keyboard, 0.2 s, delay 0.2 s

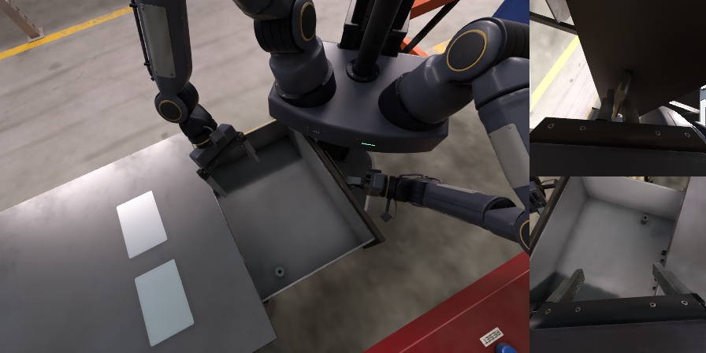R -103 553 252, 43 83 -36, -63 -1 -77, 110. L 186 717 301, -93 21 29, -26 -96 -13, 12. Camera 761, -6 91 41, 100 7 0

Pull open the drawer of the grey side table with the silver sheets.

L> x12
